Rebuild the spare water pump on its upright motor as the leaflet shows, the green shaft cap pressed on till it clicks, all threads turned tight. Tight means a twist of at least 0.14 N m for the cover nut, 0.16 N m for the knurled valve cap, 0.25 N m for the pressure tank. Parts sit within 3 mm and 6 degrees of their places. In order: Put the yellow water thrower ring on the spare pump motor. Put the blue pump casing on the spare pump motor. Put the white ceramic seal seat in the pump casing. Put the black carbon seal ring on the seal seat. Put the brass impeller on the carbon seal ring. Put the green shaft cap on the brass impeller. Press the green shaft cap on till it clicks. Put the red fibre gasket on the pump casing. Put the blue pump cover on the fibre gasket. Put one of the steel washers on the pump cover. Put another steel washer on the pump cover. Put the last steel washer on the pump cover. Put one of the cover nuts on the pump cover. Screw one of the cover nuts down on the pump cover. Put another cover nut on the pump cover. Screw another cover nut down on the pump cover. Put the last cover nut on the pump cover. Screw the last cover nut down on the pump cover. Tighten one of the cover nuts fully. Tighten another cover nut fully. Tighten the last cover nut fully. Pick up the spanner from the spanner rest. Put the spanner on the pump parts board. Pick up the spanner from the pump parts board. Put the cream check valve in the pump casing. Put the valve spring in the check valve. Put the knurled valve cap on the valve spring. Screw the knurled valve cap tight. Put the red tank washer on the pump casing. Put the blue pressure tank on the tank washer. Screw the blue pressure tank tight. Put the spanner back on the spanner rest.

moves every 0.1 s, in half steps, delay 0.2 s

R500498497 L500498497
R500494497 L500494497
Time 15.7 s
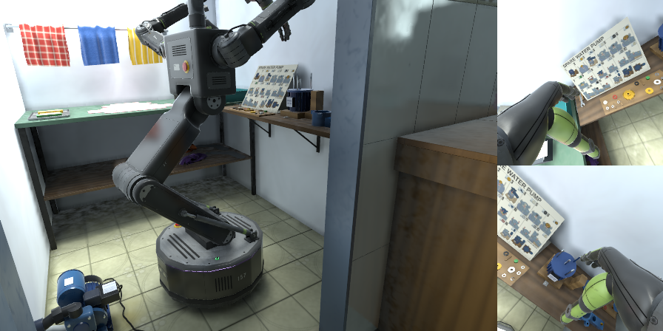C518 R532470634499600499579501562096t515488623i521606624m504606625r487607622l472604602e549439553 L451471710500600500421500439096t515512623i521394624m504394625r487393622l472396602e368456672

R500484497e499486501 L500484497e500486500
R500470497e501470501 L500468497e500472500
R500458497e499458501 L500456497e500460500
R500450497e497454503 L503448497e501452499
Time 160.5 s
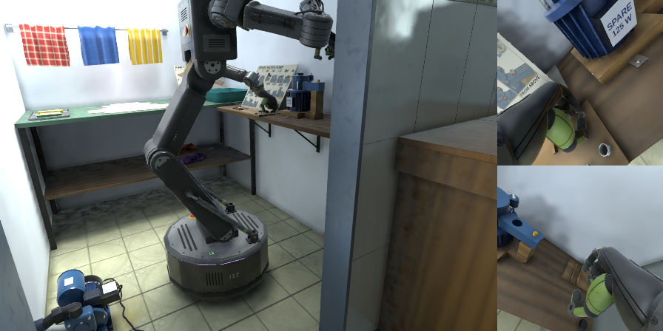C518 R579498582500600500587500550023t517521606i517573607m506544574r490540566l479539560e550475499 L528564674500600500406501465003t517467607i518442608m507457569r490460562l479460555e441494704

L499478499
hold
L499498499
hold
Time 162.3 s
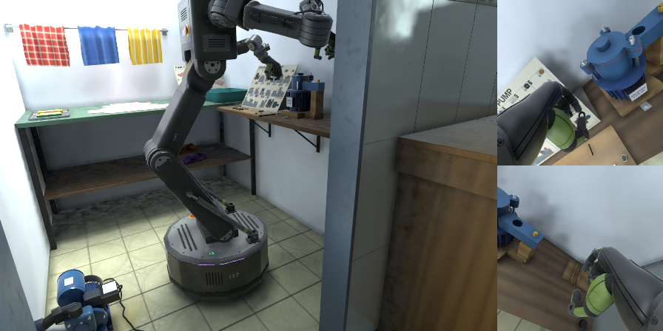C518 R579498583500600500587500550023t517521606i517573607m506544574r490540566l479539560e550475499 L536516667500600501410500456003t517467607i518442608m507457569r490459561l479460555e461482707

L558452430500494500500
L556476439500494500500
L555498451e568496453
L555512459e552496459
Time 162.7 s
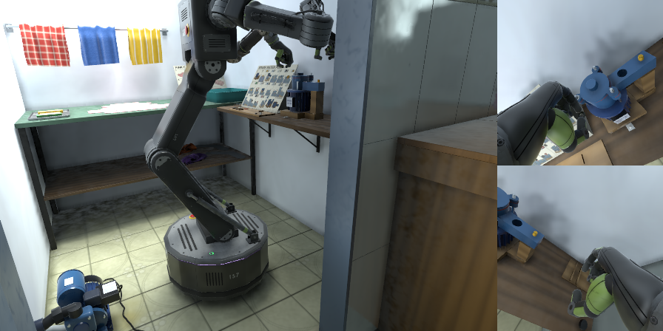C518 R580498582500600500587500550023t517521606i517573607m506544574r490540566l479539560e550475499 L549503652500600500412500452003t517467607i518442608m507457569r490459561l479460555e485482696

L546516470
L531514478500498497500
L515508489
L502502496500500500500
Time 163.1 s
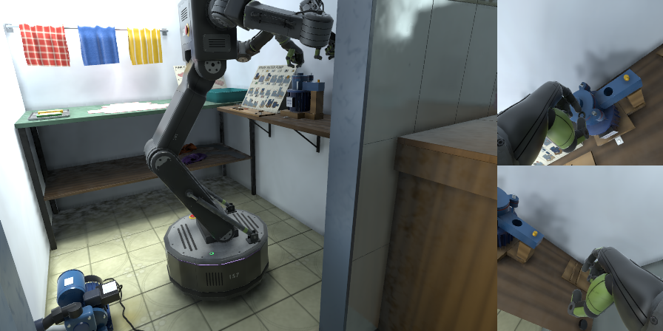C518 R580498582500600500587500550023t517521606i517573607m506544574r490540566l479539560e550475499 L560506644499600500413500451003t517467607i518442608m507457569r490459561l479460555e493482688

hold
hold
L499498501
hold
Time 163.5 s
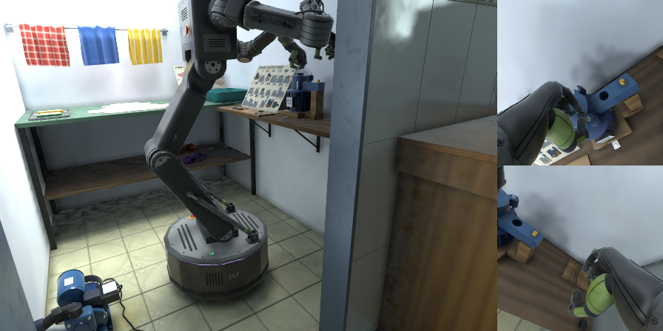C518 R579498582500600500587500550023t517521606i517573607m506544574r490540566l479539560e550475499 L561507642500600500413500450003t517467607i518442608m507457569r490459561l479460555e494482688

L497502503
L494510503
L494516503
L496516501
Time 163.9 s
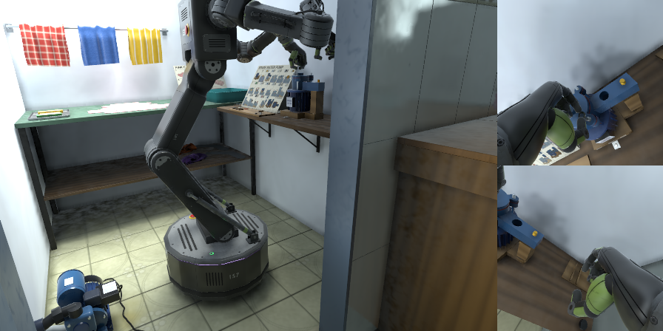C518 R580498582500600500587500550023t517521606i517573607m506544574r490540566l479539560e550475499 L561508643500600500413500450003t517467607i518442608m507457569r490459561l479460555e493483688

L497512500
L497506500
hold
hold
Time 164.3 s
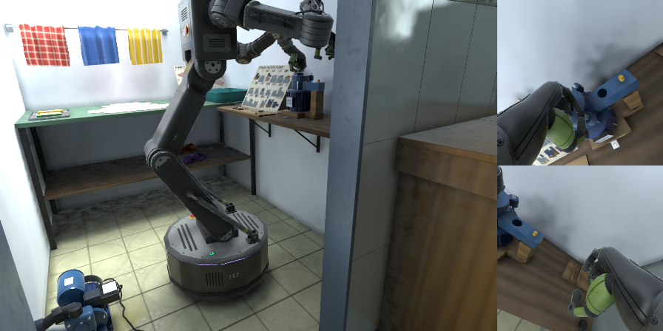C518 R580498582500600500587500550023t517521606i517573607m506544574r490540566l479539560e550475499 L561511643500600500413500450003t517467607i518442608m507457569r490459561l479460555e493484688

L499502501
L497508503
L497514503
L497514500
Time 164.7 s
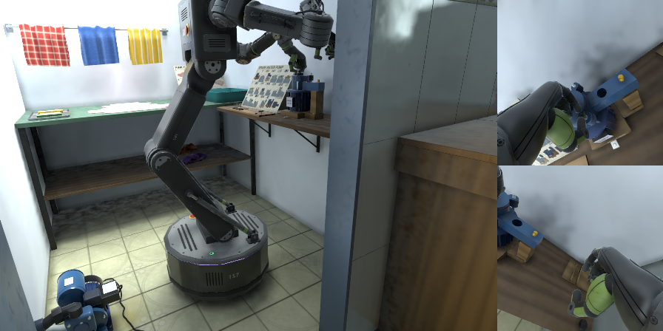C518 R580498582500600500587500550023t517521606i517573607m506544574r490540566l479539560e550475499 L561512643499600500413500450003t517467607i518442608m507457569r490459561l479460555e492485688

L497510500
hold
hold
hold
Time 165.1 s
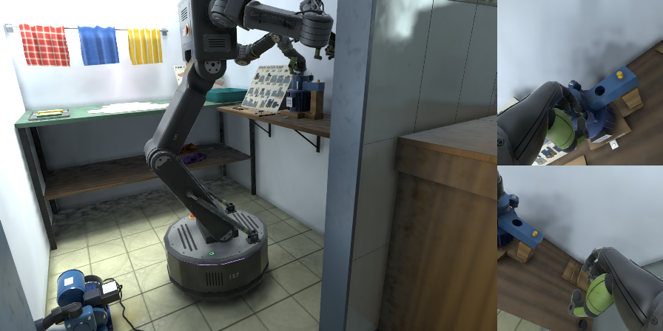C518 R579498582500600500587500550023t517521606i517573607m506544574r490540566l479539560e550475499 L561514643500600500413500450003t517467607i518442608m507457569r490459561l479460555e491486688

Lt500499499i500501499
Lt499500500i500501500
Lt500502500i500498500
Lt500505502i499495500
Lt500506501i499492500m500500501r500500501l500500501
Lt500503500m500500503r500500502l500500502
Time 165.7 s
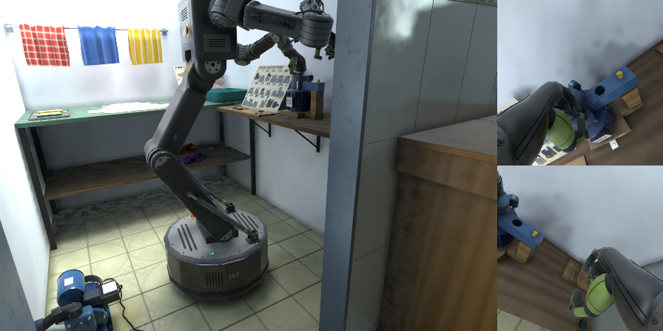C518 R580498582500600500587500550023t517521606i517573607m506544574r490540566l479539560e550475499 L561514643500600500413500450005t517469607i518440608m507457569r490459561l479460555e491486688

Lm500500504l500501502
Lt500499499m499500504r500500502l500501502
Lr499500502l500500502
hold
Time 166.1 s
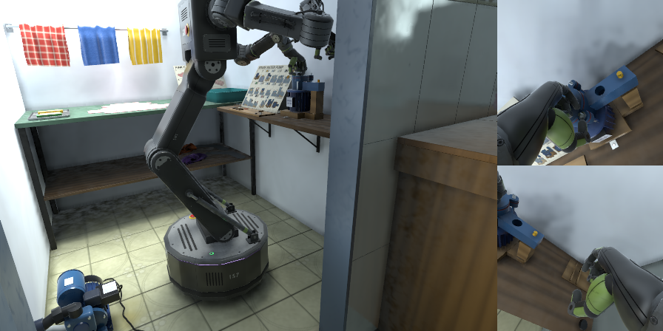C518 R580498582500600500587500550023t517521606i517573607m506544574r490540566l479539560e550475499 L561514643500600500413500450011t517472607i517434608m506457573r490459563l479461558e491486688

Lr500500502
hold
Lr500501501l501500501
L499486501
L497466500
L488452505500496500500t500502499i500499499
L472450517500492500500e499474517
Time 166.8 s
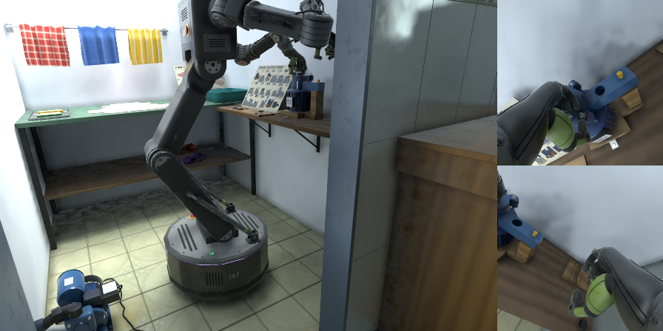C518 R580498582500600500587500550023t517521606i517573607m506544574r490540566l479539560e550475499 L561512643500600500413500450011t517472607i517434608m506457574r490460566l479461560e492485688

L447460537500484500500t500502500e479456543
L423470558499476499500i500499500e455436564
L413488580500472500500e428426581
L414510599500474500500e404446575
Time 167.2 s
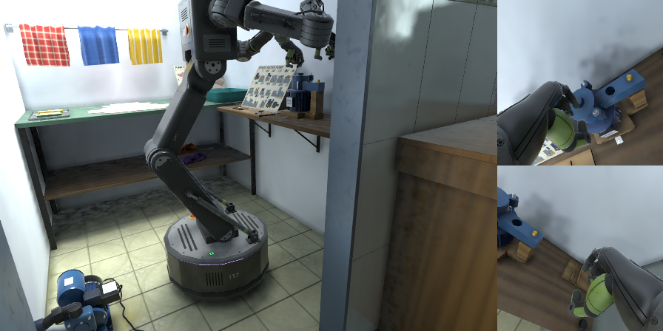C518 R580498582500600500587500550023t517521606i517573607m506544574r490540566l479539560e550475499 L553504648500600500418500443013t517473606i517433607m506457574r490460566l479461560e488476696

L419526610500476500500e385478563
L423532612499476501500e377490551
L426532612499478501500
L427532611501478501500
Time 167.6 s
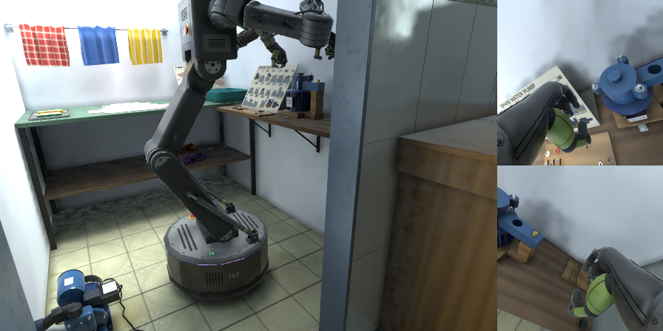C518 R579498582500600500587500550023t517521606i517573607m506544574r490540566l479539560e550475498 L536507669501600500430501428014t517474607i517432608m506457574r490460566l479461560e464468710

L426530609501478501500
L426532609500478500500
L426532609501478499500
L425534608501478499500
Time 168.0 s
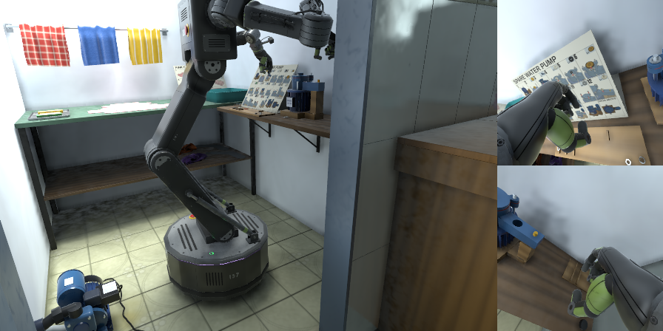C518 R579498582500600500587500550023t517521606i517573607m506544574r490540566l479539560e550475499 L520514693500600500443499418014t517474607i517432608m506457574r490460566l479461560e437464715

L421540600500476500500
L416550592500472500500
L411560577503466500500
L405570561503460500500
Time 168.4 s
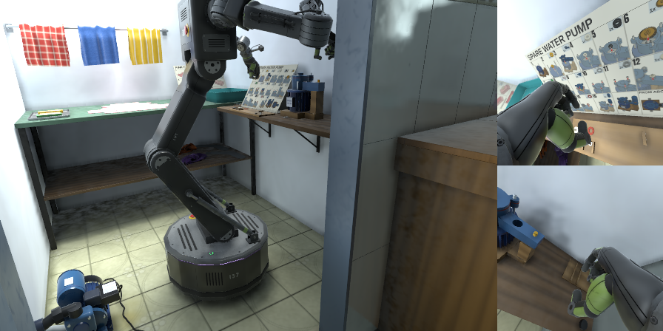C518 R579498583500600500587500550023t517521606i517573607m506544574r490540566l479539560e550475499 L504523716500600499458500409014t517474607i517432608m506457574r490460566l479461560e419456712

L405576547501458499500
L410576537500458500500
L428572527500466500500
L452568519501478501500
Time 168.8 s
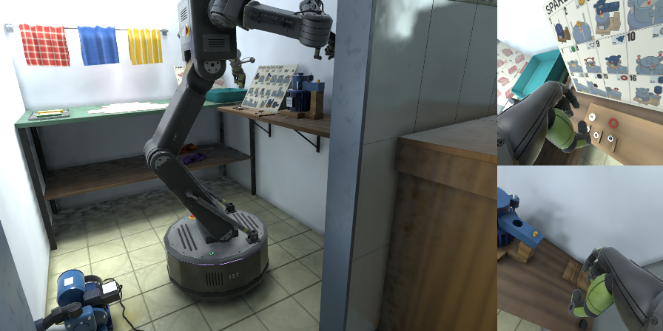C518 R579498583500600500587500550023t517521606i517573607m506544574r490540566l479539560e550475499 L485539729500600500486500401014t517474607i517432608m506457574r490460566l479461560e413453710

L475560509501490501500
L493550501
L497532497
L499512496
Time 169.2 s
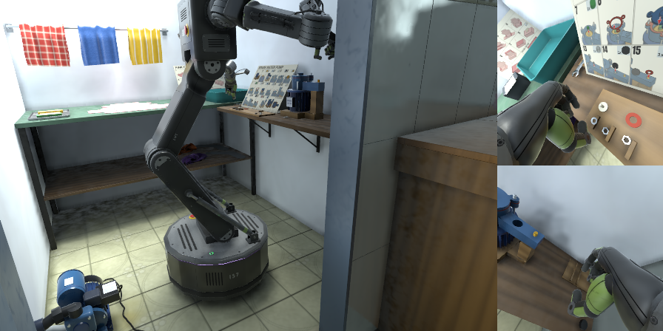C518 R579498583500600500587500550023t517521606i517573607m506544574r490540566l479539560e550475499 L476553733500600500500500400014t517474607i517432608m506457574r490460566l479461560e416457711

L497500497
L499498499
hold
L500504497
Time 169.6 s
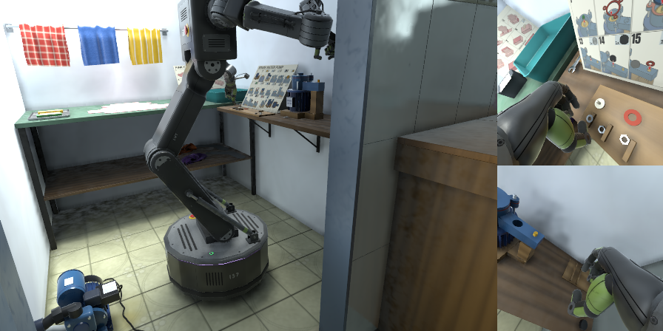C518 R579498583500600500587500550023t517521606i517573607m506544574r490540566l479539560e550475499 L476556733500600500500500400014t517474607i517432608m506457574r490460566l479461560e417458711

L502516496501500499500
L502524493
L500526494
L500522497
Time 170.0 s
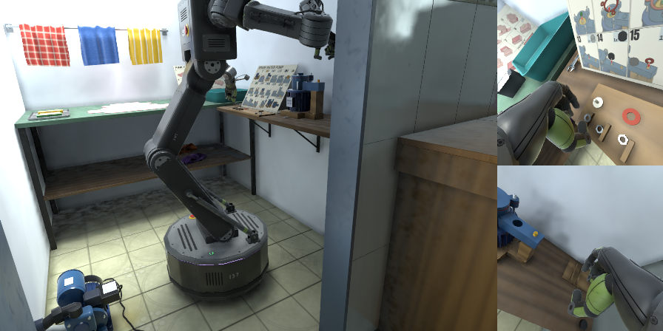C518 R579498583500600500587500550023t517521606i517573607m506544574r490540566l479539560e550475499 L476560732500600500500500400014t517474607i517432608m506457574r490460566l479461560e419460712

L499514499
L500508497
hold
hold
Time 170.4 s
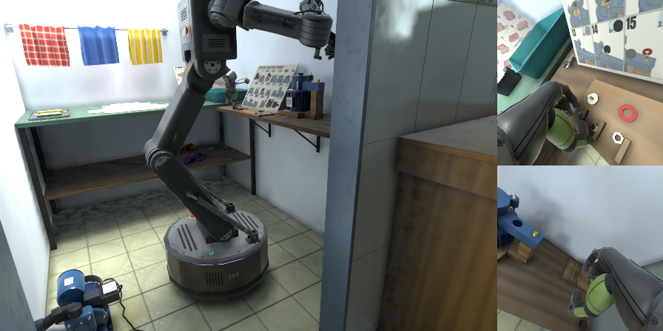C518 R579498583500600500587500550023t517521606i517573607m506544574r490540566l479539560e550475499 L476564732500600500500500400014t517474607i517432608m506457574r490460566l479461560e420463712

Lt500495500i500505500
hold
hold
Li501505500
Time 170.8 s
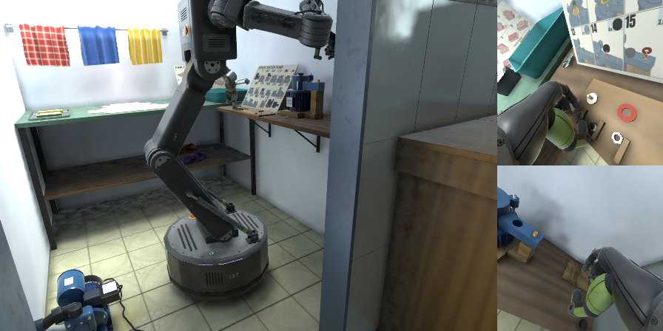C518 R579498583500600500587500550023t517521606i517573607m506544574r490540566l479539560e550475499 L476564732500600500500500400008t517470607i518436608m506457574r490460566l479461560e420463712

Li501505500
Lt501499500i501505500
Lt500497500i500505500
Lt500496500i500505500
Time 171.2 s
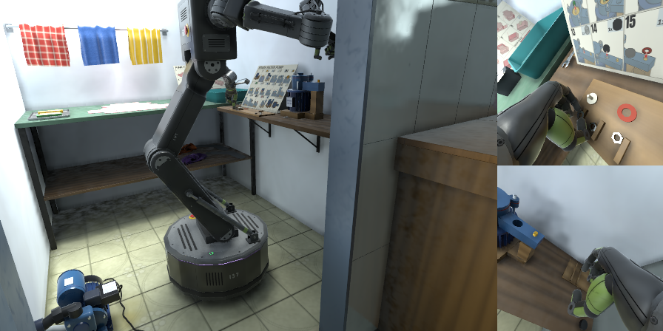C518 R579498583500600500587500550023t517521606i517573607m506544574r490540566l479539560e550475499 L476564732500600500500500400004t517468607i519441608m506457573r490460566l479461560e420463712

Lt500500499i500501500
Lt501499498i501502498m500499499r500500499l500500499
Lm500500498r500500497l500500497
Lt500497499i500503498m501500497
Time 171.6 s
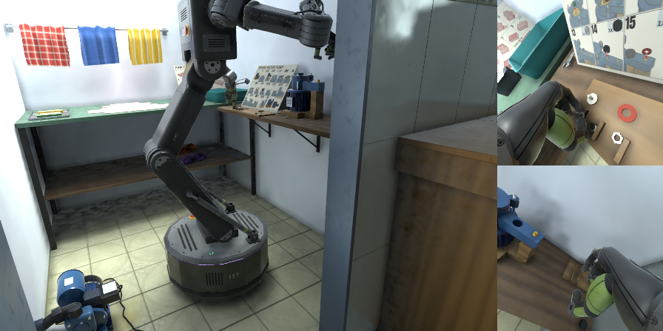C518 R579498583500600500587500550023t517521606i517573607m506544574r490540566l479539560e550475499 L476564732500600500500500400003t517468606i519442608m506457573r490460566l479461560e420463712

Lt500498500i500503499m501500497r500500497
Lm500500497r500499498l500499498
Lt500498499r500499498
L499498499
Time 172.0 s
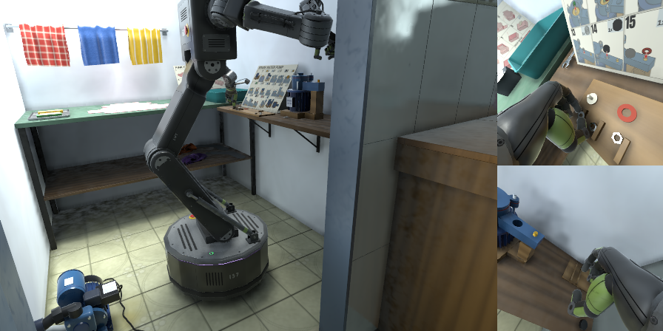C518 R579498583500600500587500550023t517521606i517573607m506544574r490540566l479539560e550475499 L476564732500600500500500400003t518467607i518442608m506457569r490460562l478460556e420463712

L499490499
L499482499
L499472499
L500470497
L500478497
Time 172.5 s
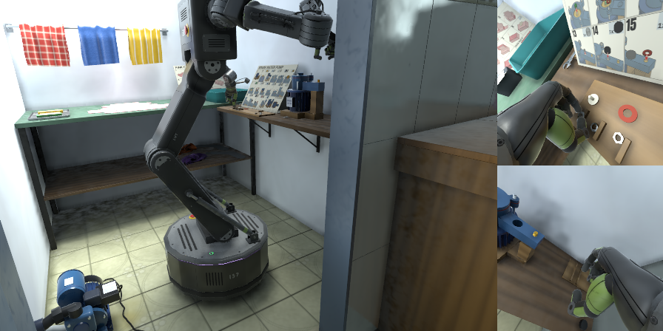C518 R579498583500600500587500550023t517521606i517573607m506544574r490540566l479539560e550475499 L476562732500600500500500400002t518467606i518442608m506457569r490459561l478460555e419461712

hold
hold
hold
hold
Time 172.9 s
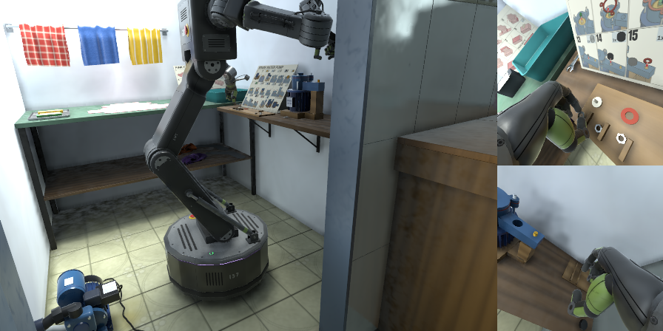C518 R579498583500600500587500550023t517521606i517573607m506544574r490540566l479539560e550475499 L476559732500600500500500400002t518467606i518442608m506457569r490459561l478460555e418460712

hold
L499498496
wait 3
L500476497
L506454495
L522438488500508500500
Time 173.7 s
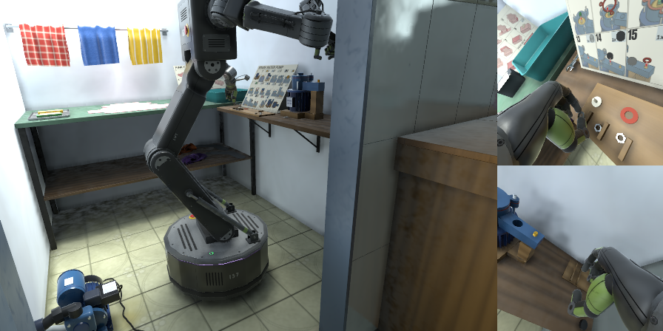C518 R579498583500600500587500550023t517521606i517573607m506544574r490540566l479539560e550475499 L476558732500600500500500400002t518467606i518442608m506457569r490459561l478460555e418459711

L542432481500516500500
L562420474500524500500
L580412466500528500500
L587410457499532501500
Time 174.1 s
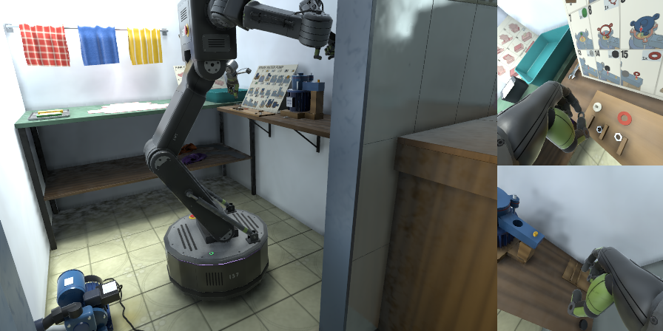C518 R579498583500600500587500550023t517521606i517573607m506544574r490540566l479539560e550475499 L483545729500600500492500400002t518467606i518442608m506457569r490459561l478460555e416455711

L592414447499534501500
L594422437500530500500
L595434429500526500500e570528515
L595446417500522500500
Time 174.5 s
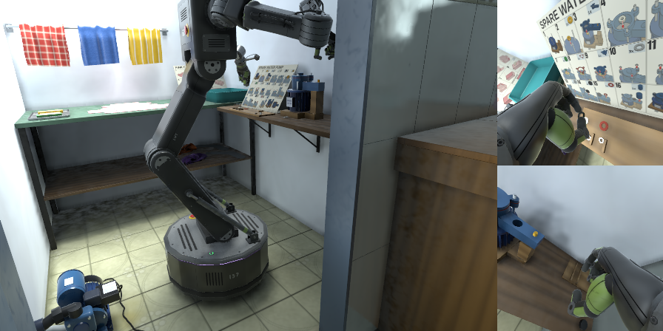C518 R579498583500600500587500550023t517521606i517573607m506544574r490540566l479539560e550475499 L502527720500600500469500405002t518467606i518442608m506457569r490459561l478460555e423459713

L594454410500520500500
L593464406500520500500
L593464406499520499500
L592464405499520499500
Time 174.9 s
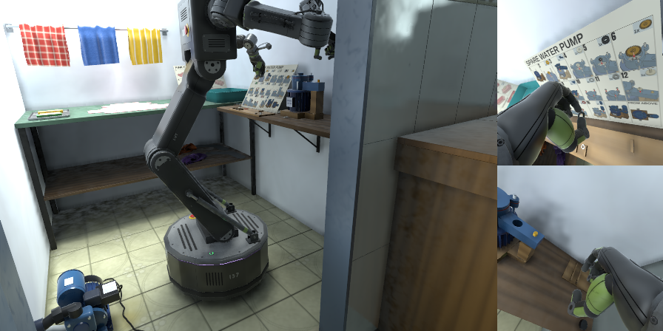C518 R579498583500600500587500550023t517521606i517573607m506544574r490540566l479539560e550475499 L522516702500600500454500411002t518467606i518442608m506457569r490459561l478460555e444467714

L592464405500520500500e623512470
L593466406500520500500e621502461
L593466406500520500500e616498453
L589468410500518497500e606492448
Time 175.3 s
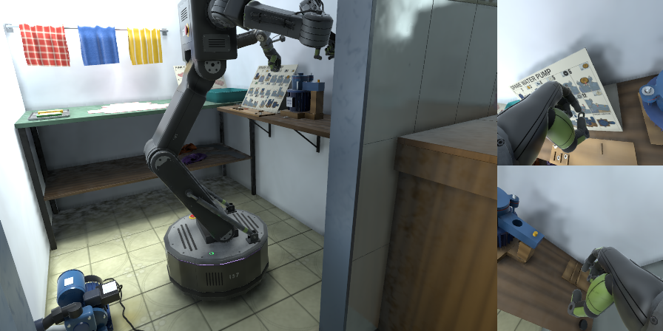C518 R579498582500600500587500550023t517521606i517573607m506544574r490540566l479539560e550475499 L542509682500600500441500419002t518467606i518442608m506457569r490459561l478460555e470470708

L585472418500518497500
L577486433500516500500
L572498449499514499500
L569510463499512499500
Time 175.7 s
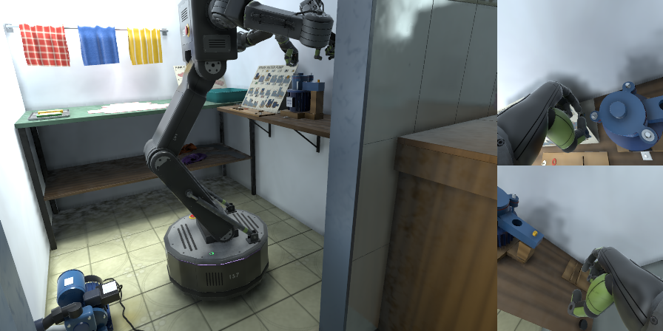C518 R580498582500600500587500550023t517521606i517573607m506544574r490540566l479539560e550475499 L562503664500600500430500428002t518467606i518442608m506457569r490459561l478460555e491468697

L565514471500510497500
L554516476500508497500
L538514482
L519508494
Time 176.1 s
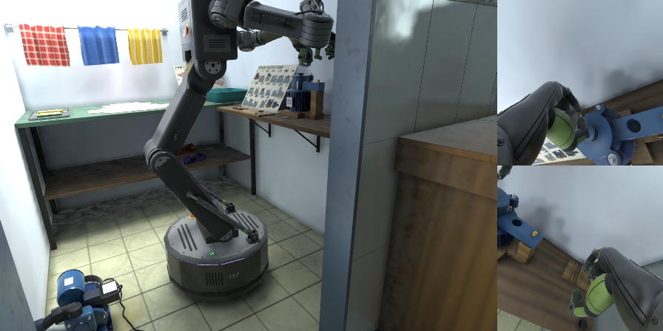C518 R580498582500600500587500550023t517521606i517573607m506544574r490540566l479539560e550475499 L576505655500600500425500434002t518467606i518442608m506457569r490459561l478460555e500469688

hold
hold
L494498503500502500500
hold
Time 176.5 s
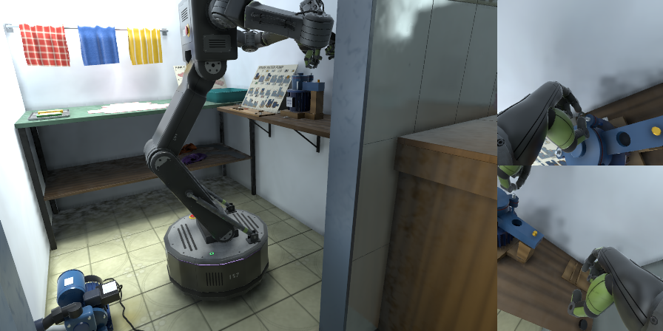C518 R580498582500600500587500550023t517521606i517573607m506544574r490540566l479539560e550475499 L581507653500600500424500435002t518467606i518442608m506457569r490459561l478460555e501469686

hold
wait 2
L497498503
hold
L497498503
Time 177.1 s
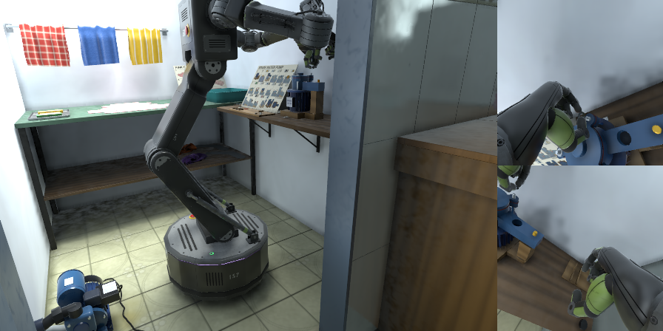C518 R580498582500600500587500550023t517521606i517573607m506544574r490540566l479539560e550475499 L580507653500600500423500436002t518467606i518442608m506457569r490459561l478460555e501469686

hold
hold
hold
L496506501
L497514503
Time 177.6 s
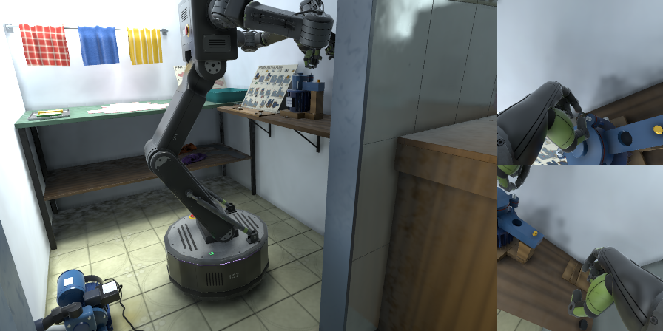C518 R580498582500600500587500550023t517521606i517573607m506544574r490540566l479539560e550475499 L580507654500600500423500436002t518467606i518442608m506457569r490459561l478460555e501469686

L497520503
L499518501
hold
L497500500
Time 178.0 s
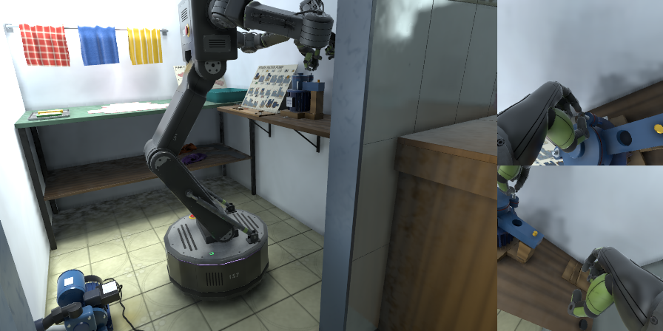C518 R580498582500600500587500550023t517521606i517573607m506544574r490540566l479539560e550475499 L580511654500600500423500436002t518467606i518442608m506457569r490459561l478460555e500471686

hold
hold
L497498500503498497500
L497498500506500497500
L496500498507500499500
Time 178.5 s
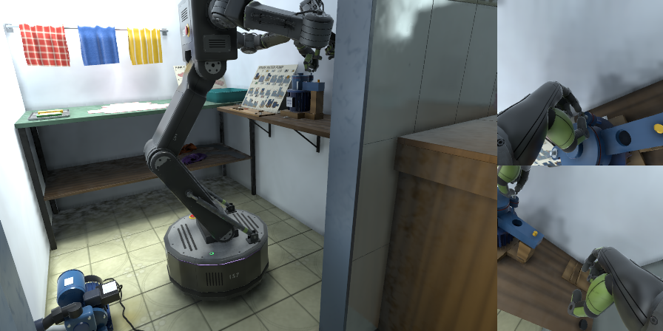C518 R579498582500600500587500550023t517521606i517573607m506544574r490540566l479539560e550475499 L580511654500600500423500436002t518467606i518442608m506457569r490459561l478460555e500472686

L497500500507500499500
L499504499506500497500
L497506500e501498499
L497512500
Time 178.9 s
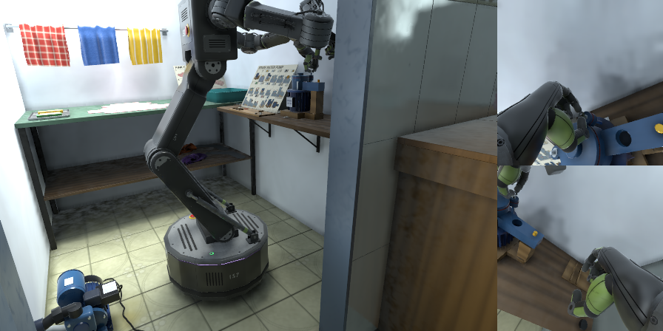C518 R580498582500600500587500550023t517521606i517573607m506544574r490540566l479539560e550475499 L580512654501600505424505436002t518467606i518442608m506457569r490459561l478460555e501472685

L497512503
hold
L497502503
hold
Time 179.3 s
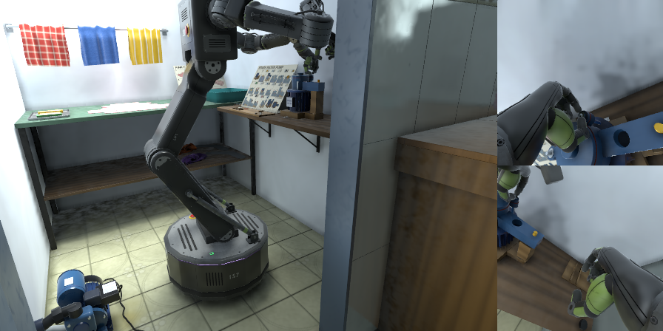C518 R580498582500600500587500550023t517521606i517573607m506544574r490540566l479539560e550475499 L580514654502600506424505436002t518467606i518442608m506457569r490459561l478460555e501472685

L497498500
Lt499499500
Li500501500
Lt500501500i500499500
